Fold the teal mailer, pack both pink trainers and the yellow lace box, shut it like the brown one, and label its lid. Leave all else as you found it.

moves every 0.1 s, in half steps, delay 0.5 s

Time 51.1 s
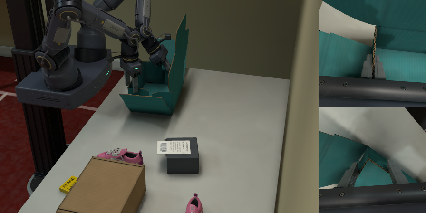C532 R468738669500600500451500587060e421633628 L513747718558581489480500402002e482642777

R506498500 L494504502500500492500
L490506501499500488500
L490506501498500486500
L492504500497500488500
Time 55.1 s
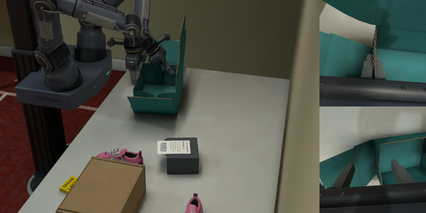C532 R476714644503598522515478596075e402628626 L513747717560580493489500401002e482642773

R522548420530500495500
R515566458538500495500
R509576495542500494500
R507568523539500492500
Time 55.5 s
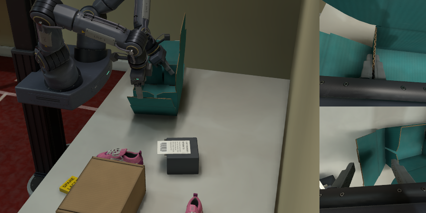C532 R482715619504593538513462592075e408640614 L513747717560580493489500401002e482642773

R506538548528500496500
R506498563514500498500e494506495
R508466577506500498500
R509452585
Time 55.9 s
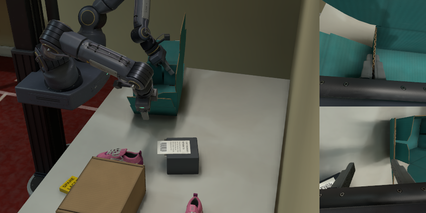C532 R487727604507580560511440579075e415660601 L512747717560580493489500401002e482642773

R510452589500500500500
R509458587
R511468586
R510476585
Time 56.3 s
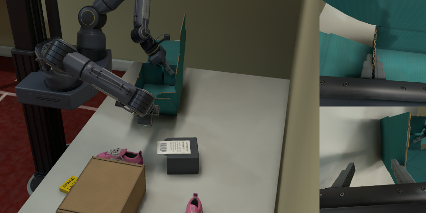C532 R488733615509567574508426566075e414663599 L512747717560580493489500401002e482642773

R505486553
hold
hold
hold
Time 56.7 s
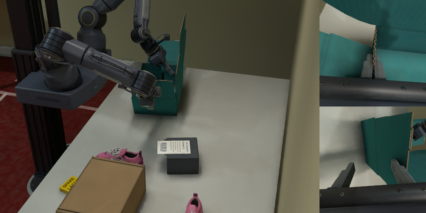C532 R491723633510567574509426566075e414654604 L512747717560580493489500401002e482642773

R498504536498500501500
R500510569496500501500
R503520574494500500500
R505530565490500501500
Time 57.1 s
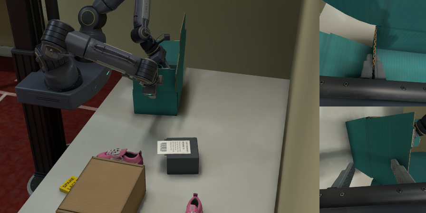C532 R492721642510567574509426566075e414652606 L512747717560580493489500401002e482642773

R504530557478500502500e526486524
R505524553466500504500
R504524541454500505500
R502530529446500508500 L500504500500500494500
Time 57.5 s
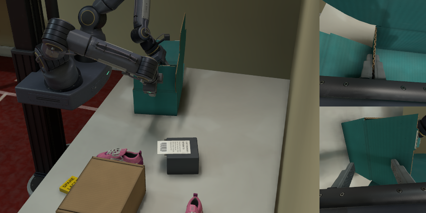C532 R492723651509568573509427567075e416650608 L512747717560580493489500401002e482642773

R499534517442500507500
R499538511440500507500
R500542506448498507500
R499550502458498506500
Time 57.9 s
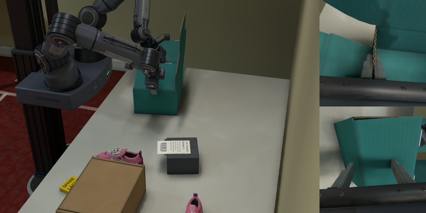C532 R493729662507581558511441580075e422643616 L512747717560580493489500401002e482642773

R498560501472500504500
R498562499486500502500
R498542499
R498514499498500501500
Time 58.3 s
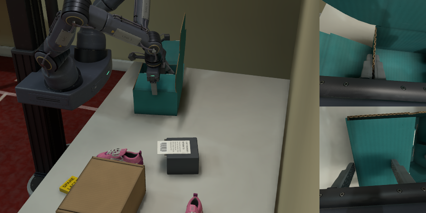C532 R494736665503598519513481597076e432636633 L512747717560580494489500401002e482642772

hold
hold
R496522487492500500460
R494542473484502503460
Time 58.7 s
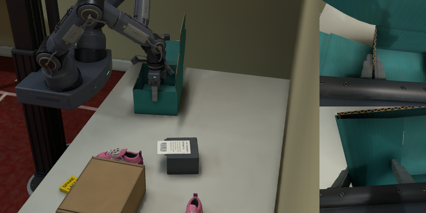C532 R494748665500600501513499599075e440638639 L512747717560580494489500401002e482642773

R492534467480502502460
R494510466480500502500
R494498473486500502460
R496496478494500500460 L501504502
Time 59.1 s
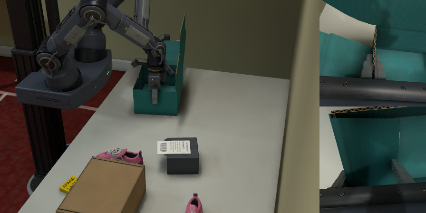C532 R494749665500600500513500599075e441639640 L512747717560580494489500401002e482642773

R495496485500500500466
R496500487502500499500
R499502496504500499500
R498500501508500498500
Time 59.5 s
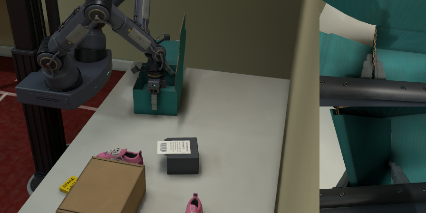C532 R493755658498599486514514598049e444640644 L512747717560580493489500401002e482642773

R498500501508500498500
R498500501506500498500
R500498500504500499500
hold
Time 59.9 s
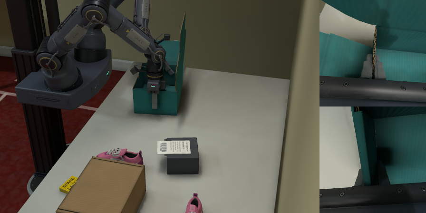C532 R492754656499600492513508599013e442640639 L512747717560580493489500401002e482642773

hold
R499500498 L502504501498500494540
R497506497 L502504501498500494540
R497516497e507512489 L502504501500500494540
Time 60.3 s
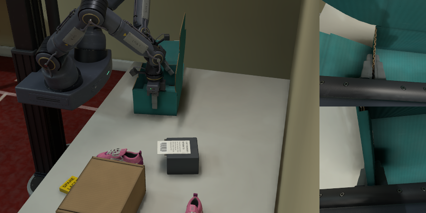C532 R492754657500600500514500599009e440641636 L512747717560580493489500401002e482642773

R497528497 L499498502500500494540
R497534497 L482474503498500494540
R497534497 L462444505497498497540
R495536497501500502500 L455426509494490500540e443448532
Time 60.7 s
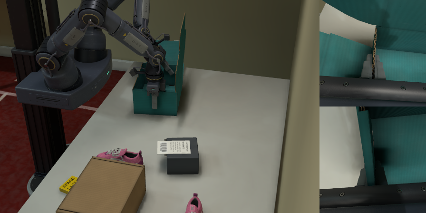C532 R492754657500600500514500599009e441641636 L512747717560580493489500401002e482642773

R495534497 L458422514485480506529
R495524497 L472430525470458517500
R495516497 L481434535455438526500
R495514497 L490440538448428530500
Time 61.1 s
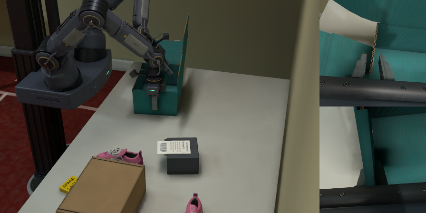C532 R492756657501600500514500599010e441642635 L509744718561579493489499401039e478637774

L496448537447426532500
L498456536447426532500
L501458537447426532500
L502464543449422534500
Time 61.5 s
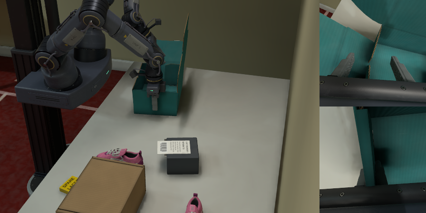C532 R492756657501600500514500599009e441642635 L501728722555583493512484402075e461626786

L504474549456420536500
L505488559462420540500
L507500567467420543500
L508510571474420545500
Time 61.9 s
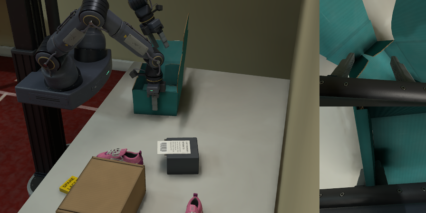C532 R492756657501600500514500599009e441642635 L501718731541590485566460436075e442621796

L510516576479420548500
L513520578481420549500
L513522578481422549500
L512520576481422549500
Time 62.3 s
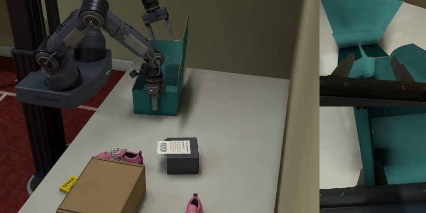C532 R492756657501600500514500599009e442642635 L502713743527593476596472499075e432619798

L513518573481422547500
L514518575481422547500
L512516569482428545500
L508510541490454528500e521520523
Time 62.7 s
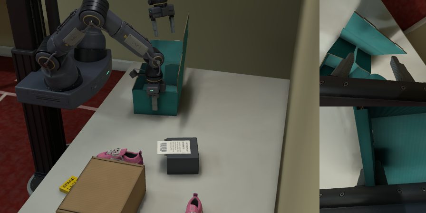C532 R492756657501600500514500599009e441642635 L505717759508595471581511557075e438621800

L502502514
L498498499
hold
L497500497500500500500
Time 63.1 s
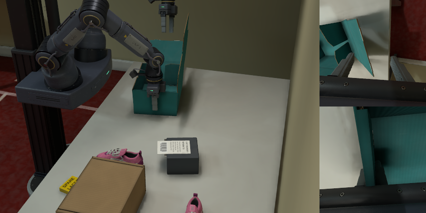C532 R492756657501600500514500599009e441642635 L508721776495590457528543586075e446626805

hold
L499514496494500500500
L497542490482500501500
L497564488474500504500
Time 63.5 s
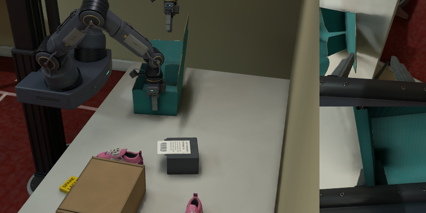C532 R492756657501600500514500599009e441642635 L509722780494588453512547587075e447627806

L497570488470500505500
L494562481470500503500
L493550469471500502500
L492526459480500502500
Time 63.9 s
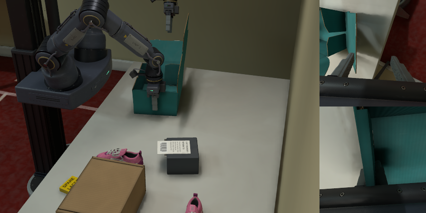C532 R492756657501600500514500599009e441642635 L509724779494586450512550586075e450630809

L492502450488500501500
L489470434
L488438416498500501500
L486426404
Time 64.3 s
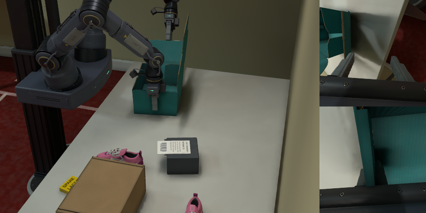C532 R492756657501600500514500599009e441642635 L509739776491573432510568572075e459642818

L484430398
L485444392
L484460388
L486474410
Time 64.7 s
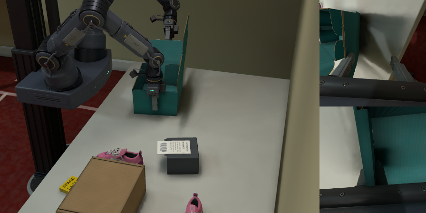C532 R492756657501600500514500599009e441642635 L507737764490567427509574567075e459639815

L493488456
hold
hold
L494504466502500499500
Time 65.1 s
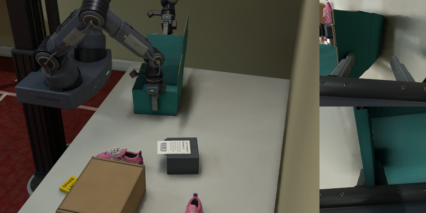C532 R492756657501600500514500599009e441642635 L504723741490567426509574566075e456632807

L488510433504500499500
L488522424506500498500
L491530434510500497500
L489530443522500498500
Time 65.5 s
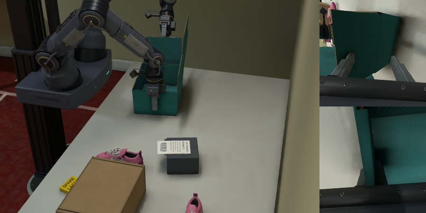C532 R492756657501600500514500599009e441642635 L503721733490567426509574566075e457631806

L489524449534500496500
L491524461544500493500
L494530473554502492500
R496514499 L497534482558500491500
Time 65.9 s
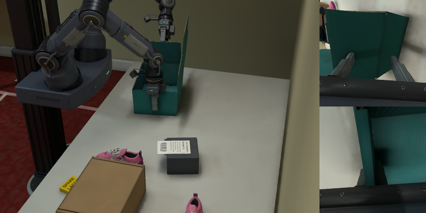C532 R492756657501600500514500599009e441642635 L501725720490569429509572569075e464633801

L498540486558500491500
L497544490550500493500
L498550494542500494500
L499562496528500496500
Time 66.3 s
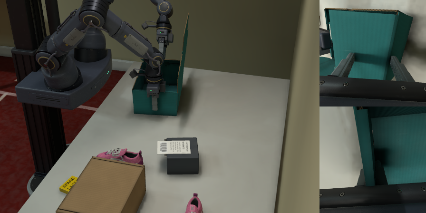C532 R492756657501600500514500599009e441642635 L500731712493586450511550586076e465628782

L499566498514500498500
L498548499
L498520499
L498506499498500499497
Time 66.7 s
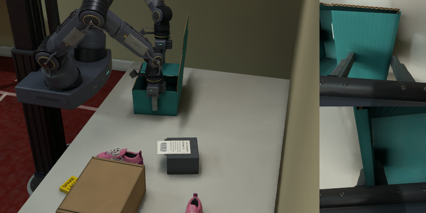C532 R492756656501600499514500599009e441642635 L499738710498599490513510599076e465627759

L498502499498500501496
L498500499498500501509
hold
hold
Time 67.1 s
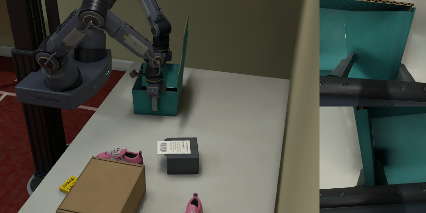C532 R492756656501600500514500599009e441642635 L500748710500600501513499599076e468631751

hold
hold
hold
hold
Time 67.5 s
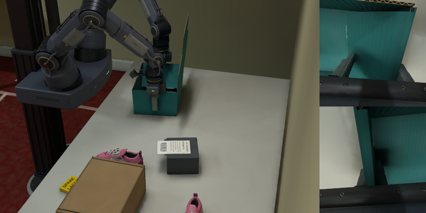C532 R492756656501600499514500599009e441642635 L500749710500600500514500599074e468631751

L500524508508500500490
L501542518516500497490
L503532530520500498460
L504510536520498498460
L503500532514498498460
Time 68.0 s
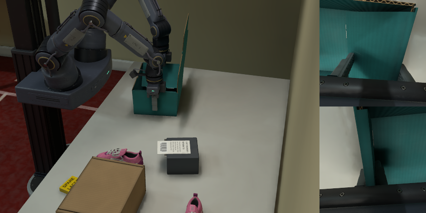C532 R492756656501600500514500599009e441642635 L499749710500600500514500599076e468631751

L501498525506500498460
L500496515498500501460
L500498508496500501466
L499500504490500501500
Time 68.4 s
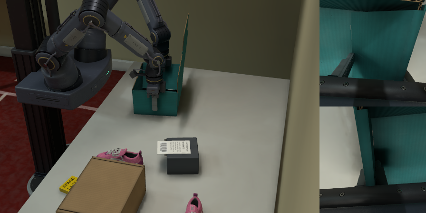C532 R492756656501600500514500599009e441642635 L500754714501599511514489598066e469634744

L500500500484500503500
L500502492486500502500
L500500494492500500500
L498498494498500499500
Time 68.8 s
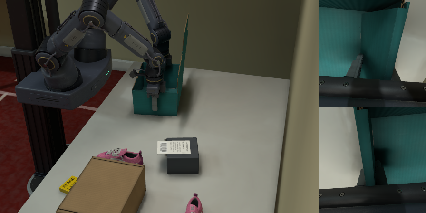C532 R492756656501600500514500599009e441642635 L500754718502599513513487598036e469633746

hold
L498498494500500500497
hold
L498498494499500498507
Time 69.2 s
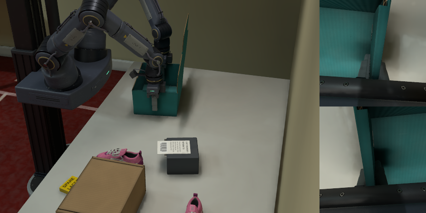C532 R492756656501600499514501599009e441642635 L501754718500600501513499599009e471633754

hold
hold
hold
hold
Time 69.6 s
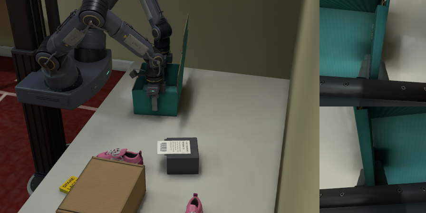C532 R492756656501600499514501599009e441642635 L501754718500600500514500599009e471632753

L498504494
L498510494
L498520494498500501500
L498530494
L498534494
L496534495
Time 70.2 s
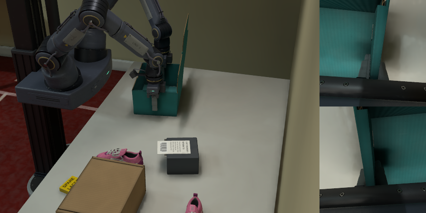C532 R492756656501600499514501599009e441642635 L501754718500600500514500599009e471632753

L496534495
hold
hold
hold
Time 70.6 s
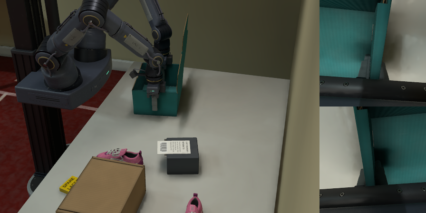C532 R492756656501600499514501599009e442642635 L501756718500600500514500599010e472634752

R496512501502500501540 L496522495498500501540
R495510497 L496510495500500500500e506508500
R494504495496500501500 L497504497504500501500e502504493
R494500493488500503500 L498500499510500499500e497502476
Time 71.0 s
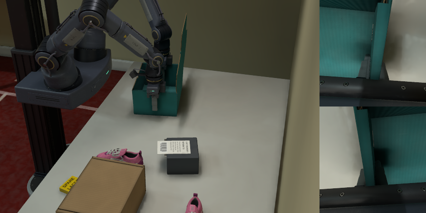C532 R492756656501600499514501599009e442642635 L501756718500600500514500599010e472634752

R493506490480500504500 L498504507520500498500
R494512485476500503500 L500512513526500496500
R495516489482500503500 L499516511520500496500
R494520495 L497518505
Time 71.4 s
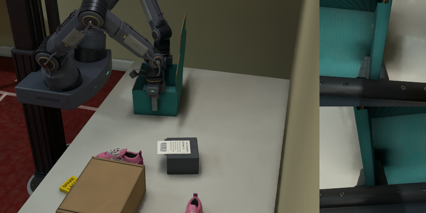C532 R492756656500600499514501599015e441642635 L501756718500600501514499599010e472634753

R497508505506500500500 L496508495496500501500
R498496513516500497500 L496492487486500502500
R498480515520500496500 L495478485480500502500
R498464513522500498500 L497464488480500502500
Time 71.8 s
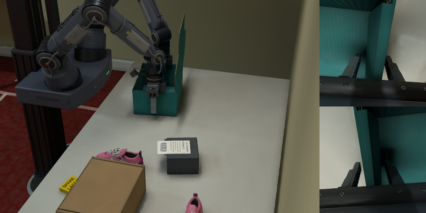C532 R492756653498599485514515598049e444640642 L501756720502599515514485598050e470634745

R498472509 L497474497488500501500
hold
R501500502 L500500500
hold
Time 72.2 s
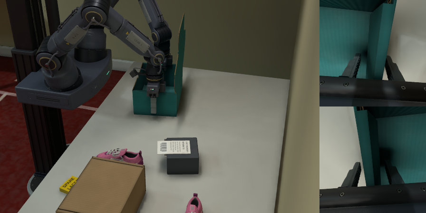C532 R492754654499600494514506599049e441640638 L501754718501600506514494599050e470633751

hold
hold
R498442501 L498440499
R498390494499498498500 L499378498
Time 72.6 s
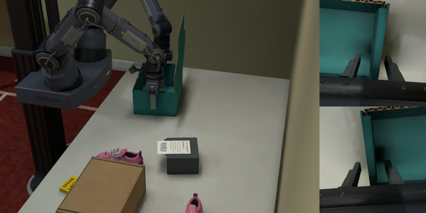C532 R492751655500600500514500599049e438639635 L501751717500600500514500599050e469631755

R494384466495482497500 L498352499
R492412429487460498500 L498364501
R494446389477440499500 L498414501
R496474368471426500500e463500473 L498470501
R500490360468422505500e474508470
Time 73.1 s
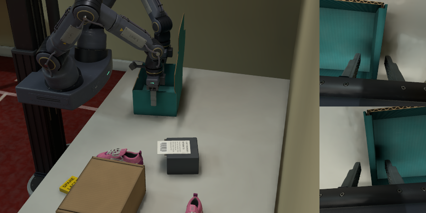C532 R492739655501600500513500599049e432634636 L501738717500600500514500599050e463626760

R502494353465422508500 L498500501
R505500361465426510500
R507504360466430512500
R510506357465432517500
